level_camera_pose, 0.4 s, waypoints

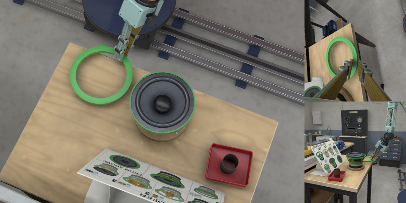R -113 1617 795, -35 86 -38, 58 52 63, 20. Camera 1661, 0 94 35, 100 0 0
R472904449465586462558552563020

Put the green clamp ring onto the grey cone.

R478870444469586459551552568000
